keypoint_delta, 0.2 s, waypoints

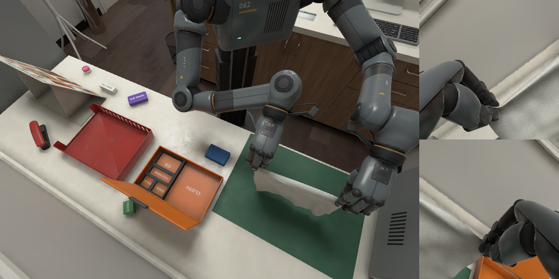R 117 551 195, -14 94 -31, -42 -34 -84, 0, tips 13 45 122, 23 45 123, 6 55 126, -13 48 120. L 315 549 88, -17 94 -31, 45 35 82, 0, tips 16 -39 124, 24 -52 125, 6 -51 125, -13 -48 121. Base. Camera 800, -5 89 45, 100 5 0

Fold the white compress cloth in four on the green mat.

R500482499497498497493494490t509534481i498485491m500485493r500500500 L503482497495497495495496495t506464481i498525488m500512493r500500500 B500500500
